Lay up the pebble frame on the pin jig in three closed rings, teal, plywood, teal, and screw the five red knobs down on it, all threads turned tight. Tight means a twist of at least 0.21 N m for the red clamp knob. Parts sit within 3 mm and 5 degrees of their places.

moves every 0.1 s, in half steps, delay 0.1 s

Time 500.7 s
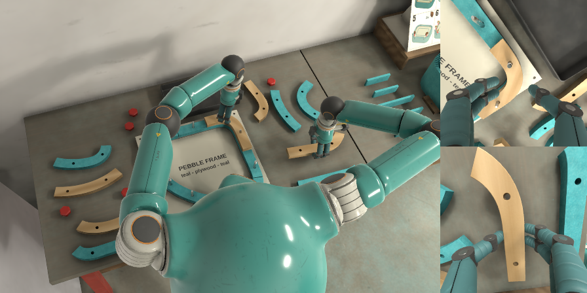C559 R594819441500600500524500403030t500476645i512523646m488523646e651735400 L519806468500600500536500593048t500533645i512468646m488468646e472739410

R460432513498436500500 L486488496500498500500
R447442519498434500500 L468482491500494500500
R435456524500434500500 L436488482500490500500
R427466526500432500500 L407496473500486500500
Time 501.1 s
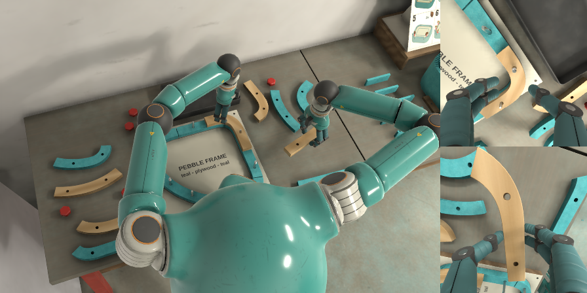C559 R584805445500600500566500425030t500476645i512523646m488523646e648733404 L515803466500600500533500594048t500533645i512468646m488468646e467738411

R423474526498432500500 L389500469500484500500
R421482528500434500500 L385498469498484500500
R421490528500434500500e438520558 L387500467498482500500
R421494528500434500500 L389498467498482500500
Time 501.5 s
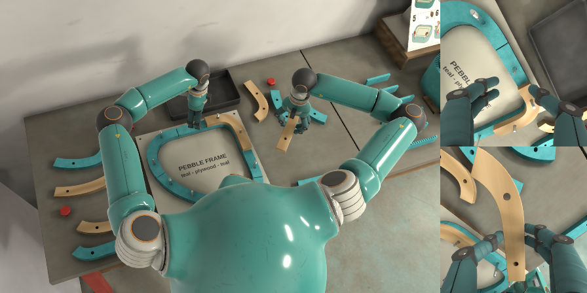C559 R567800450500600500595500468030t500476645i512523646m488523646e637740417 L490803459500600500521500598048t500533645i512468646m488468646e442736407

R421496528500434500500 L387500467498484500500
R421498528500434500500 L387500469498484500500
R421500530500434500500 L387500469500482500500
R421500530500432502500i500489496 L387500467500482500500
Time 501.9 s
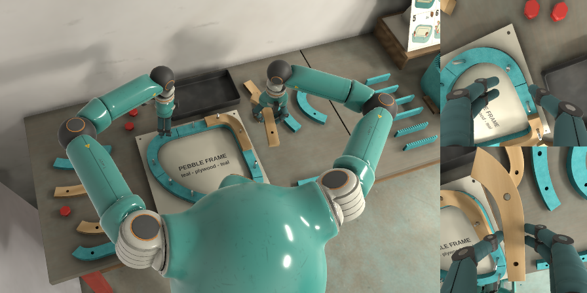C559 R550799457501600500598499519030t500476645i512523646m488523646e622744428 L465803452500600500508500600048t500533645i512468646m488468646e420735397

R421500528500432502500 L387502467498484500500
R421498528500434500500 L387504467498484500500
R421500528500434500500 L387506469500482500500
R421500528502432502500 L389512469500484500500
